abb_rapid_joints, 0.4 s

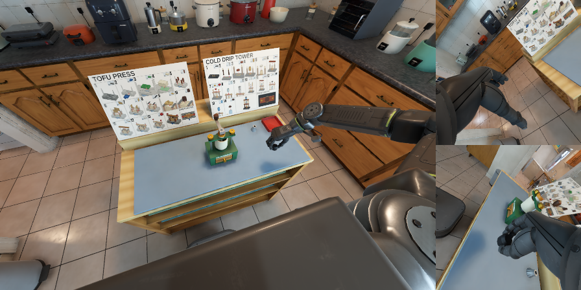R joints 90 80 -121 94 132 -49 -87, 409 -377 922, -1 0 -100, 26 97 0, 20, tips 13 23 105, 20 56 106, 5 55 106, -9 36 47, -18 35 43. L joints 67 124 -59 121 106 -57 1, 325 487 1187, 0 0 -100, -100 0 0, 81, tips 13 10 103, 18 -89 104, 3 -89 105, -11 -90 102, -24 -88 86. Torso joints 804. Base. Head -17 54. Camera 121 -22 1464, 56 -17 -81, -29 -96 0
T_ROB_R: MoveAbsJ [90.5,80.0,-121.4,93.9,132.3,-48.7,-87.5], vmax, fine, tool0;
T_ROB_R: g_MoveTo 19.9;
T_ROB_R: Set_thumb [12.8,22.9,104.6];
T_ROB_R: Set_index [19.7,55.9,106.0];
T_ROB_R: Set_middle [5.4,54.8,105.6];
T_ROB_R: Set_ring [-8.8,35.8,46.8];
T_ROB_R: Set_little [-18.5,34.9,42.7];
T_ROB_L: MoveAbsJ [67.3,123.9,-58.7,121.1,106.2,-56.9,1.4], vmax, fine, tool0;
T_ROB_L: g_MoveTo 80.6;
T_ROB_L: Set_thumb [12.6,10.3,103.3];
T_ROB_L: Set_index [17.8,-89.0,104.3];
T_ROB_L: Set_middle [3.4,-89.5,105.3];
T_ROB_L: Set_ring [-10.6,-90.1,102.1];
T_ROB_L: Set_little [-23.7,-87.8,85.8];
Set_torso [803.8];
Set_base [0.0,0.0,0.0];
Set_head [-17.1,54.4];

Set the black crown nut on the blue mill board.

T_ROB_R: MoveAbsJ [66.8,72.8,-113.9,85.2,145.5,-29.5,-95.3], vmax, fine, tool0;
T_ROB_R: g_MoveTo 5.0;
T_ROB_R: Set_thumb [15.6,38.9,100.5];
T_ROB_R: Set_index [18.4,46.5,103.6];
T_ROB_R: Set_middle [5.2,48.2,103.3];
T_ROB_R: Set_ring [-9.0,36.0,46.5];
T_ROB_R: Set_little [-18.1,34.9,42.7];
T_ROB_L: MoveAbsJ [67.4,123.9,-58.8,121.2,106.1,-56.8,1.4], vmax, fine, tool0;
Set_base [0.1,0.0,0.0];
